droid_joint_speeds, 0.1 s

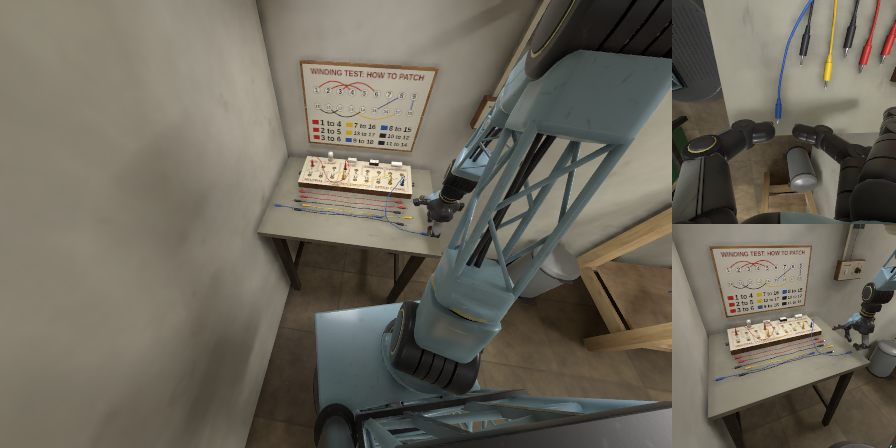R joints 27 21 -3 133 5 22 -17, 485 -235 63, 8 -3 -100, 95 -29 8, 20, tips 0 -23 158, 30 125 157, 0 20 160, -30 122 160. Torso joints 445. Base. Camera 12 195 786, 58 -7 -81, -12 -99 0

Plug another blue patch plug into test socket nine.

[0.01, 0.21, 0.03, 0.02, 0.03, -0.23, -0.02, 0.88, 0.000, 0.012, 0.002, 0.000, 0.000, 0.000, 0.000, -0.028, 0.000, 0.000, -0.013, 0.009, -0.001, 0.000, 0.000, 0.00]
